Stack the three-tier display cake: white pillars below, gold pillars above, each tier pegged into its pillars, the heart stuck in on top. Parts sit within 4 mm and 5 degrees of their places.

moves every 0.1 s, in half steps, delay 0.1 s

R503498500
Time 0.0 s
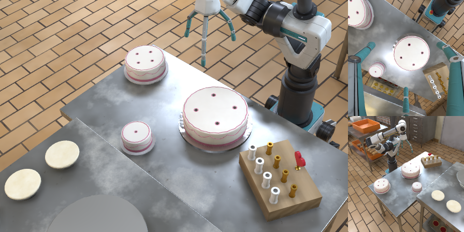C548 R514741544500600500575500434175t500404700i583548700m417548700e493701624

R504490502e492508496
R507472505498500501500e485508489
R509452505e484502484
R509436505e488492479
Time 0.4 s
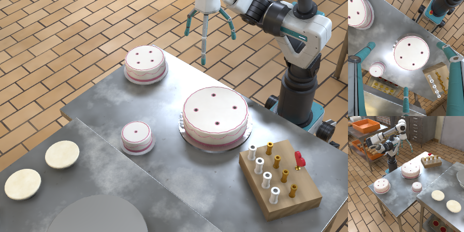C548 R514737544500600500575500434175t500404700i583548700m417548700e492701623

R508434504e493484480
R503442500e498476486
R499450496e506466495
R498464494e507464502
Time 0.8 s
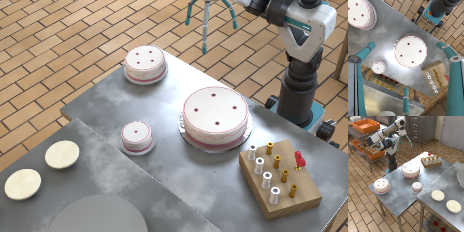C548 R514727545500600500575500434175t500404700i583548700m417548700e492696620

R498482494502500499500e503478503
hold
hold
hold
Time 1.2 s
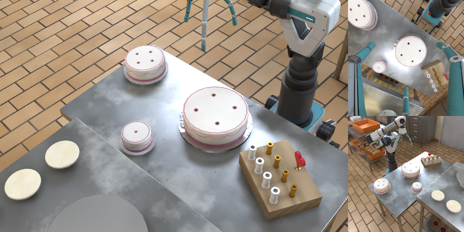C548 R514725544501600500575500434175t500404700i583548700m417548700e493693620

hold
R506494500
hold
B501503498
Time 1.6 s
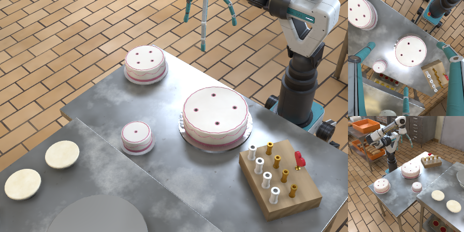C548 R514725544500600500575500434175t500404700i583548700m417548700e493693620

B503512493
B507525485
B512539476
B515550470
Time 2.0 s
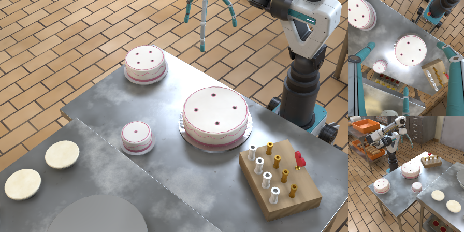C548 R515725541501600500572499431175t500404700i583548700m417548700e499693616

B517556466
B518557465
B518554466
B515547470
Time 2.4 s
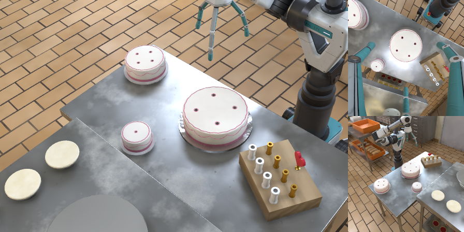C548 R523725528500600501565500424175t500404700i583548700m417548700e513692606

B512538476
B508526483
B504513491
hold
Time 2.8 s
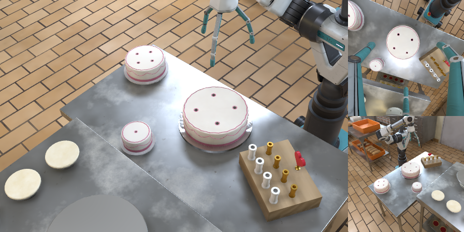C548 R525725523500600501560500420175t500404700i583548700m417548700e519693604

hold
hold
hold
hold
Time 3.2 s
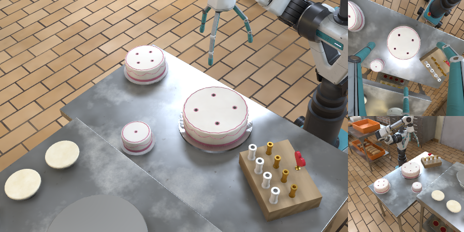C548 R523725525501600500560500420175t500404700i583548700m417548700e519693604

hold
hold
hold
hold
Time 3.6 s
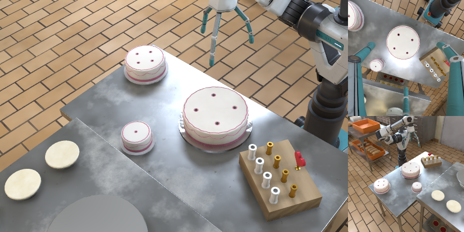C548 R524725524500600500560500420175t500404700i583548700m417548700e519693603

R510514487t500501500i499500500m501500500e500500500
R517532470500498500500t500507500i494497500m506497500e505492496
R527560448t500512500i490494500m510494500e510484487
R534578435500496500500t500511500i490494500m510494500e505492472
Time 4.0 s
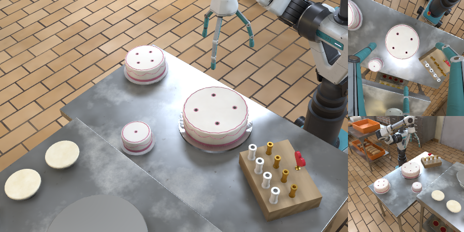C548 R526730520500600500561500421163t500412700i576544700m424544700e520691602

R539592425500494500500t500511500i491494500m509494500
R540598420500494500500t500511500i491495500m509495500
R540598417498494501500t500511500i491495500m509495500
R543598417498492501500t500511500i491495500m509495500
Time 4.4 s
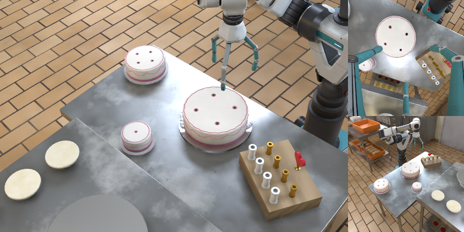C548 R532747507500600501563501423134t500427700i564537700m436537700e519693592

R544598419497492500500t500511500i491495500m509495500
R541600418499492498500t500511500i490494500m510494500
R541600418499492498500t500511500i490494500m510494500
R541598418498492501500t500511500i490494500m510494500
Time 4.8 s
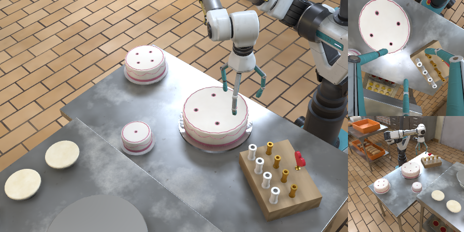C548 R539764493500600501567500426104t500442700i551530700m449530700e518698579

R541598418498494501500t500511500i490494500m510494500e506532420
R541594421498494501500t500512500i490494500m510494500e507536421
R537586429t500512500i490494500m510494500e509534427
R531572440497496500500t500512500i490494500m510494500e504538436
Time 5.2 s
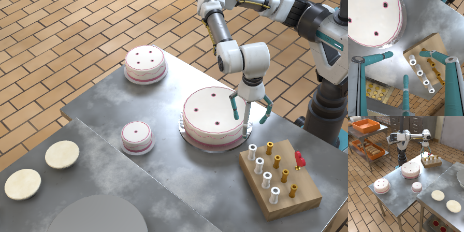C548 R545781479500600501570501428074t500458700i538522700m462522700e520703564

R524552457t500512500i489494500m511494500e504528455
R515534472t500506500i489494500m511494500
R508518485t500506500i495497500m505497500
R505506493t500501500
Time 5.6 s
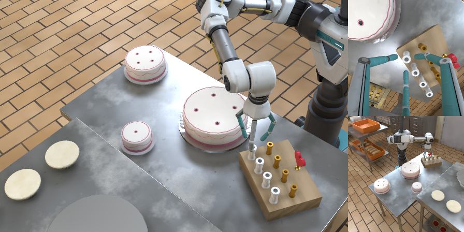C548 R548788473500600500570500429047t500469700i526515700m474515700e521707558

Rt500514496i485491495m515491495
Rt500502500i498499500m503499500
Rt500509498i489494497m511494497
Rt500495502i506504502m494504502
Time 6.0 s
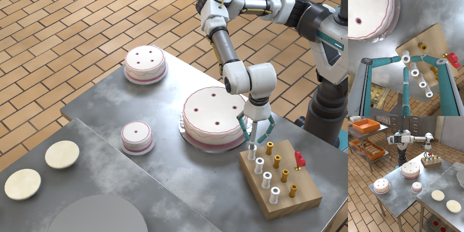C548 R548789473500600500570500429031t500477699i519511698m482511698e521707558

hold
Ri507504502m493504502
R504496499t500498500
R507494499
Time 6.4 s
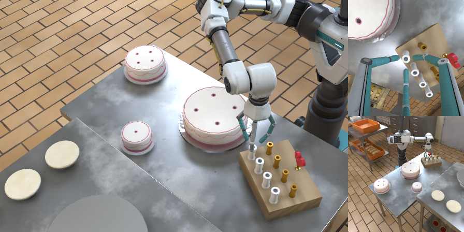C548 R548789473500600500571500429041t500473700i523514699m477514699e521707558

hold
hold
hold
R500516500
R499532498501500502500
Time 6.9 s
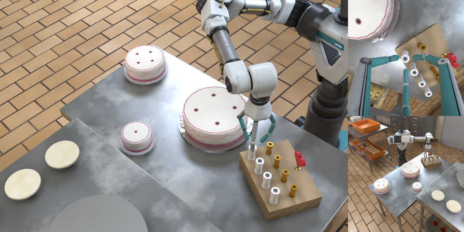C548 R549788473500600499571500429041t500473700i523514700m477514699e521707557

R499552498
R500558497t500503500i498498500m502498500
R503552500t500508500i493496500m507496500
R503538500t500512500i490494500m510494500
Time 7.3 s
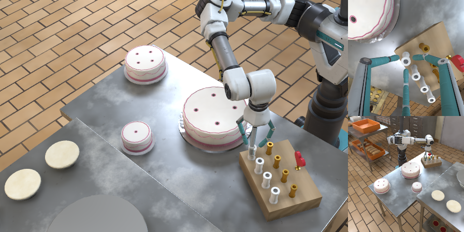C548 R548797472500600500571500429038t500475700i522513700m478513699e520711556

R503520500t500512500i489494500m510494500
Rt500503499i495497499m505497499
Rt500507497i491495496m509495496
Rt500511496i485492494m514492494
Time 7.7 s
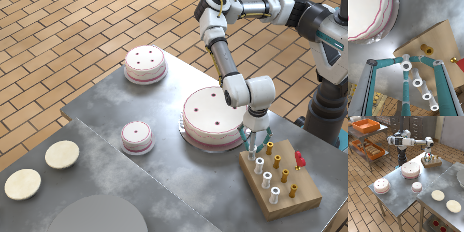C548 R548801473500600500570500429018t500484699i514508700m487507699e519713556

Rt500512496
Rt500509497i489493496m511494496
R503486500t500508498
R503466500m510494496
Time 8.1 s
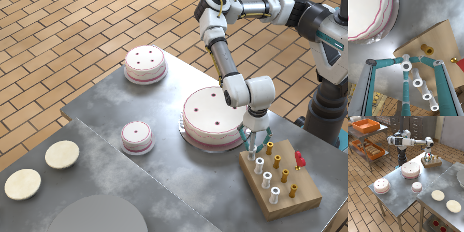C548 R548801473500600500571500429016t500486698i513508699m488507699e519712556

R503436500
R503410500
R501394504
R497382515
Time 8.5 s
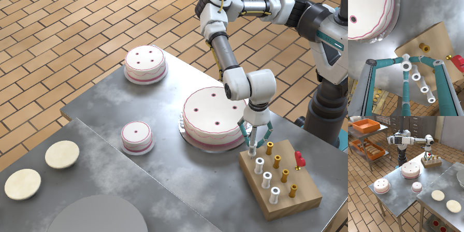C548 R548790473500600500571500429016t500486699i513507699m488507699e521707558

R490386537
R479398562
R468422587
R461446606
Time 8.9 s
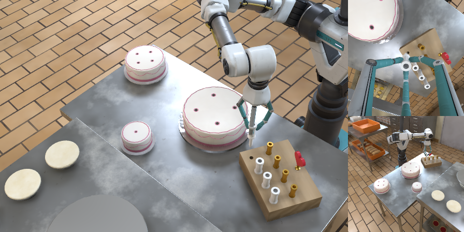C548 R545772480499600500570500429016t500486699i513507699m488507699e520700568

R456466618e471492621
R454482625e471506624
R453494628e473516627
R455502627e476528627
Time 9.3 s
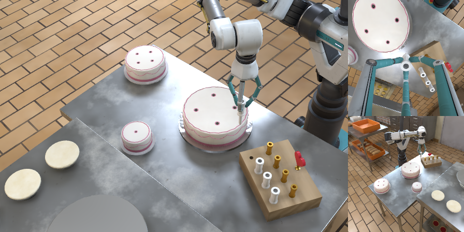C548 R537766500500600499570500429016t500486699i513507699m488507699e515700589

R455510627e483532629
R455516627e490536628
R455524624i490492496
R457536620
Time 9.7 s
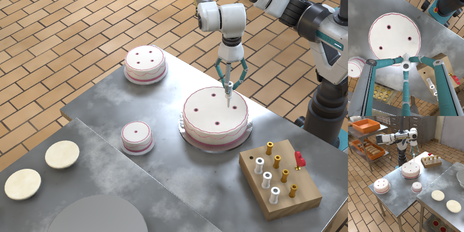C548 R529768522500600499570500429016t500486699i513507699m488507699e513705612

R461544609
R465546592
R474536572
R484526550
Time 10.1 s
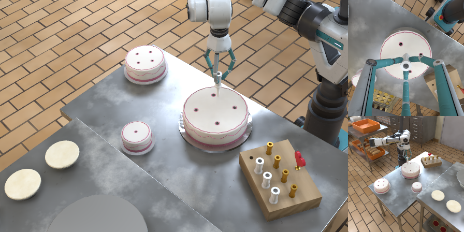C548 R522776540500600499571500429016t500486699i513507699m488507699e514714629

R493514529
R499506514
hold
hold
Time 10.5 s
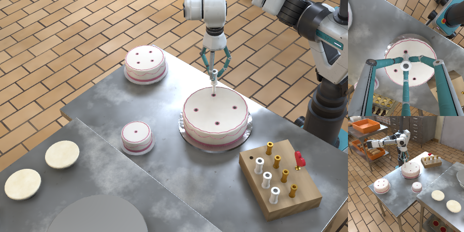C548 R520779545500600500571500429016t500486699i513507699m488507699e514717633

hold
R502514499
R499530498
R500548500
R502554499e497520505
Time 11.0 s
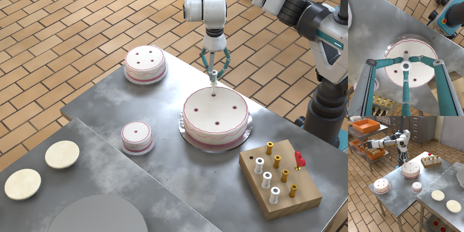C548 R519782545500600500570500429016t500486699i513507699m488507699e514719633

R504558499e497520505
R504558499e497520505
R503548500
R503534500t500507498i492495497m507496498
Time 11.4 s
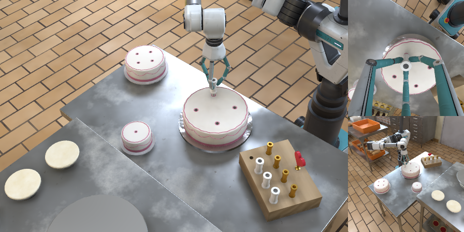C548 R519792545500600500571500429016t500486699i513507699m488507699e513721634

Rt500502499i497498499m502499499
Rt500499500i501500500m499500500
Rt500498500i501500500m499500500
Rt500498500i502501500m498501500
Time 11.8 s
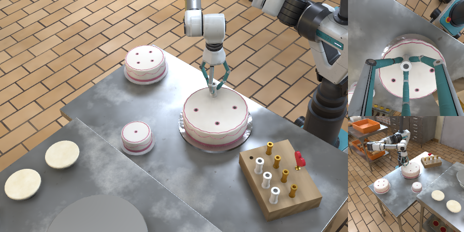C548 R519795545500600500570500429019t500484699i515508699m487507699e513722634

Rt500498500i502501500
Rt500495500i504503500m495503500
Rt500491500i507505500m492505500
Ri506504500
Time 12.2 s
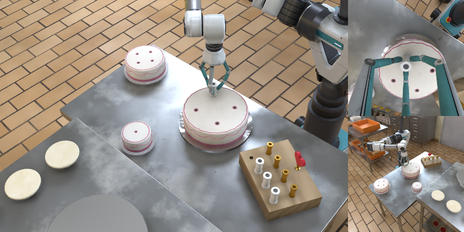C548 R519796545500600500571500429028t500479699i518510699m483510699e513722634

Rt500495500i504503500m495503500
hold
R502496499
R502492499
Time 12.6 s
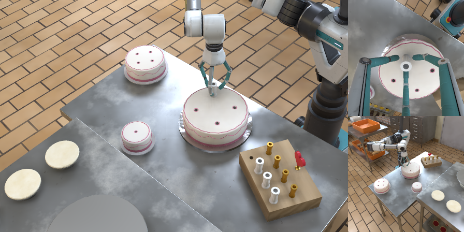C548 R519795545500600500571500429042t500473699i523514699m476513699e513722634

R502478499
R504458499
R506436492
R511416483500498500500
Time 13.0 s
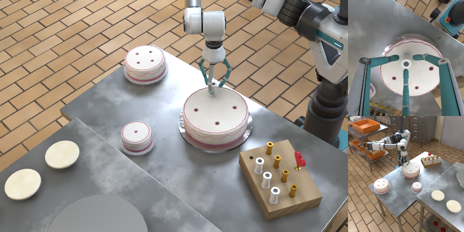C548 R519790545500600500570500429042t500473699i524514699m476513699e513720633

R519412458
R530422427500496500500e495444426
R540444398
R547466379500494500500
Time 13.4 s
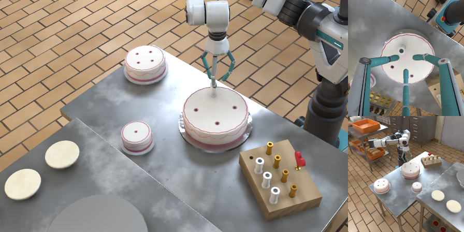C548 R523777535500600500572500430042t500472699i524514699m476513699e513711622

R551484374500494500500
R552498373500494500500
R552504373500494500500
R552510373500494500500e508484373
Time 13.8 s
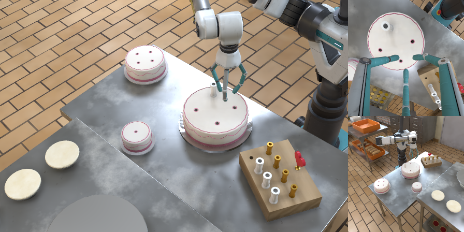C548 R532775513500600501574501433042t500472699i524514699m476514699e512706599

R552514373497494500500
R551520374497494500500
R551524374497494500500
R549530375498494501500
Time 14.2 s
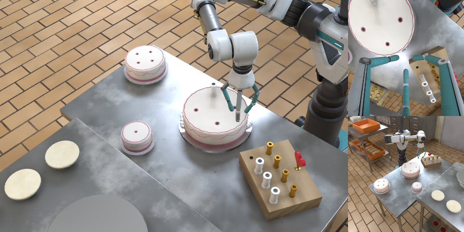C548 R540779491500600501577500436042t500473699i524514699m476514699e515704576

R550532377498494501500
R550534377498494501500
R547532385
R541530400497496500500
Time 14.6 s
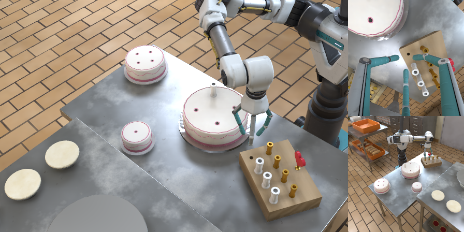C548 R548785470500600501579501438042t500473699i524514699m476514699e522708554

R534524422
R525516445
R516508466
hold
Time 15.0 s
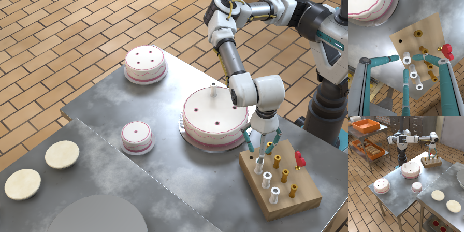C548 R553788459500600500579500439042t500473699i524514699m476514699e527711544

hold
hold
hold
R503514500
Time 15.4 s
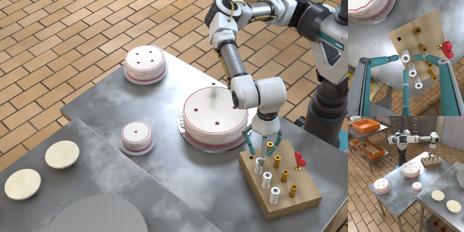C548 R553788458500600500579500439042t500472699i524514699m476514699e528711544

R503532500
R503552500
R501558502t500502500i498499500m501499500
R503550500t500507500i493496500m506497500
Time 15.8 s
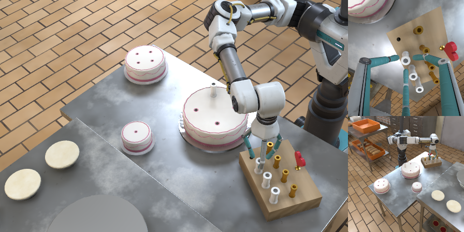C548 R553796458500600500579500439041t500473699i523514699m476513699e526715543

R503536500t500511500i490494500m509495500
Rt500511500i490494500m509495500
Rt500505500i496498500m508495500
Rt500504500i496498500m503498500
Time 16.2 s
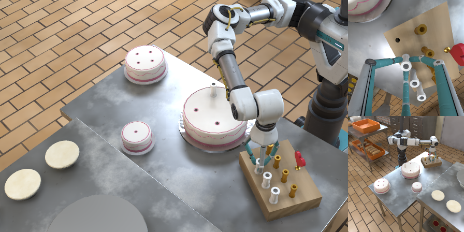C548 R553801458500600500579500439019t500484699i513508700m486508699e526717543

Rt500502499i496498498
Rt500507498i489494496m508496497
Rt500509497i487492495m511494496
R503488500t500509497m512494495
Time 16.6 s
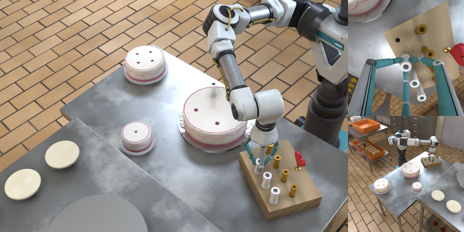C548 R553801458500600500579500439016t500486699i512507699m487508699e526717543

R503468500t500509497
R502440499m512493495e509470505
R503414500t500509497i487492495
R503394503m512493495
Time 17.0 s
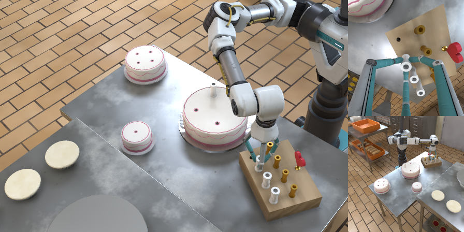C548 R553793458500600500579500439016t500486699i512507699m487507699e527712544

R500380506
R489378517
R476388536
R461414559
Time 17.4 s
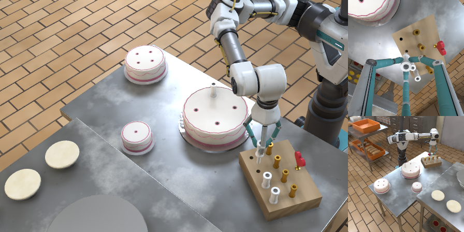C548 R551773461500600500579500439016t500486699i512507699m487507699e529704548

R445448580
R432478596
R426498604
R424510606
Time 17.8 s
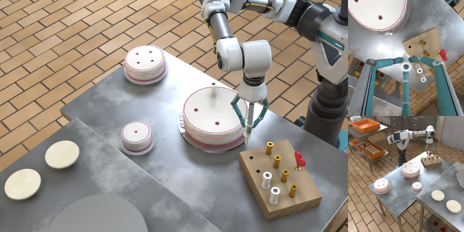C548 R539767476500600499579499439016t500486699i512507699m487507699e521701564

R424516606
R426520604
R426522604e467522606
R426524604
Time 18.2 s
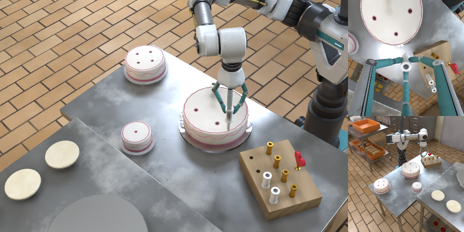C548 R526770494500600499579499439016t500486699i512507699m487507699e514705583

R424524606
R426524604
R426526604
R432524596
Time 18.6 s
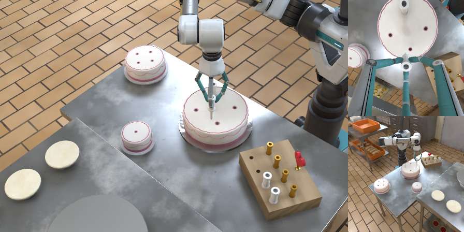C548 R512775512500600499579499439016t500486699i512507699m487507699e510710601

R441520586
R454516567e500522562
R469510547e503510544
R482504525e502506524
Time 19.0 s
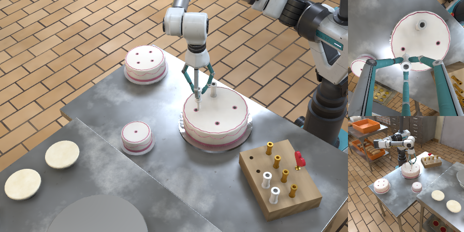C548 R503778525501600499579499439016t500486699i512507699m487507699e510714613

R493498511501500502500
hold
hold
hold
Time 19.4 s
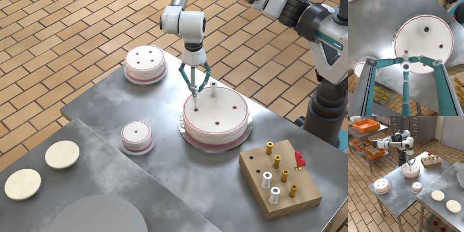C548 R502779526500600500579500439016t500486699i512507699m487507699e510714615

R506514498
R506530498
R506548498
R503554500
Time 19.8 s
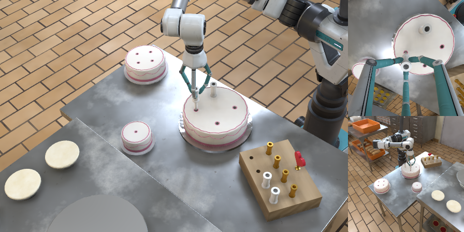C548 R502783526500600500579500439016t500486699i512507699m487507699e509716614

R503558500
R503558503
R503548500
R503534500t500507498i490494497m509495497
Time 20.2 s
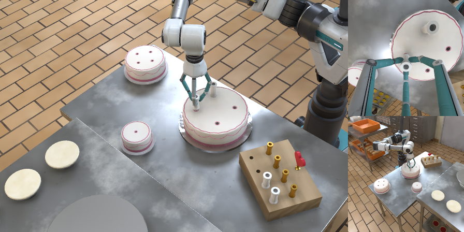C548 R502793526500600500579500439016t500486699i512507699m487507699e508720615

R503516500t500502499i497498499m503498499
Rt500499500i501500500m499500500
Rt500499500i501501500m499501500
Rt500499500i501501500m498501500
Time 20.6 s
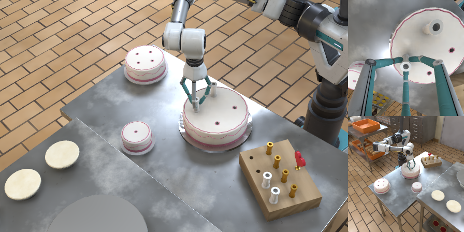C548 R502795526500600500579500439019t500484699i514507699m486508699e508721615

Rt500498500i502501500m498501500
Rt500494500i505503500m495503500
Rt500490500i509505500m492505500
Ri507505500
